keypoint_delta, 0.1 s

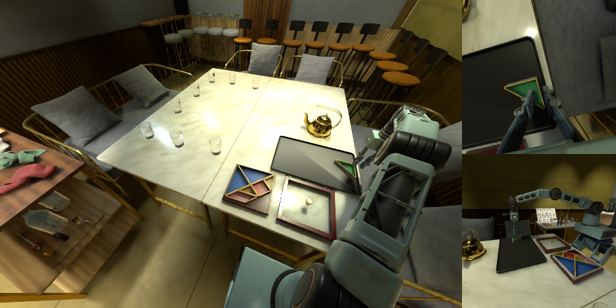R 643 605 478, 0 100 1, 93 0 -38, 22. Base. Camera 678, 0 74 67, 100 0 0

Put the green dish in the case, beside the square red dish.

R502500501500501501500501501 B500500500
